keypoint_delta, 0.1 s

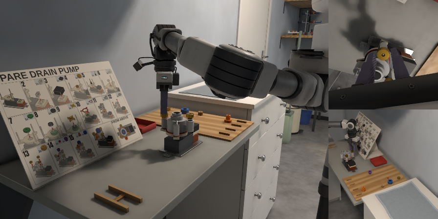R 0 232 888, -1 100 0, 0 0 100, 29. Base. Camera 363, 0 26 97, 100 -1 0

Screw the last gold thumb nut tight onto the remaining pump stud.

R502471517500500492498500508
